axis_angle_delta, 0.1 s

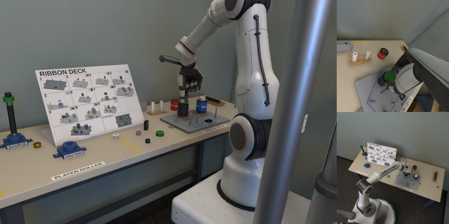R 605 -324 111, 1 0 -100, 50 -87 0, 24, tips 23 35 176, 21 96 178, 9 64 89, -14 61 79, -31 60 72. Base. Camera -204 604 450, 67 -67 -32, -70 -71 5

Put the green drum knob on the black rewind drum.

position: -0.1 0.0 0.0; rotation: 0.00 0.00 -1.00 9.6; gripper: 0.9; thumb: 0.0 1.5 -0.3; index: 0.2 -1.4 -0.3; middle: 0.0 0.0 0.0; ring: 0.0 0.0 0.0; little: 0.1 0.0 0.0
base: 0.0 0.0 0.0
